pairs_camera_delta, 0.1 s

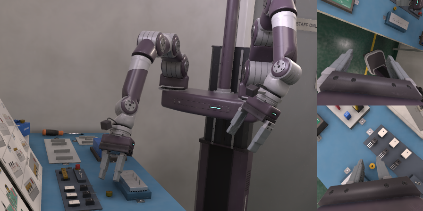R -147 211 1067, -20 91 -36, -96 -11 26, 35. L 240 95 1027, -50 85 17, -39 -40 83, 94. Base. Camera 431, 7 -99 -14

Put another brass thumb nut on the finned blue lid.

R: position x=-4 y=-1 z=+3 rotation rx=-0.3 ry=+0.0 rz=-0.3 | L: position x=-4 y=-2 z=+3 rotation rx=-0.2 ry=+0.0 rz=-0.3 | base forward=+0 left=-1 turn_left=+0.0
